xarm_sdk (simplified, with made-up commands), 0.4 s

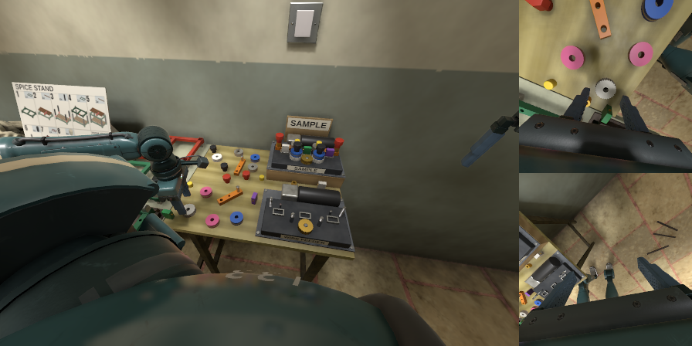R 546 -194 263, 0 0 -100, 0 -100 0, 110. L 222 415 54, 0 0 -100, -75 -66 0, 55. Base. Camera 96 48 478, 59 42 -69, 58 -81 0
right.set_servo_cartesian([546.5, -194.4, 262.8, -180.0, 0.0, 0.0])
right.set_gripper_position(850)
left.set_servo_cartesian([221.9, 415.5, 54.3, -180.0, 0.0, -49.0])
left.set_gripper_position(428)
base.move(0.0, 0.0, 0.0)

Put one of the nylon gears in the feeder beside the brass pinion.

right.set_servo_cartesian([546.7, -194.4, 262.6, -180.0, 0.0, 0.0])
left.set_servo_cartesian([221.9, 415.7, 42.0, -180.0, 0.0, -49.0])
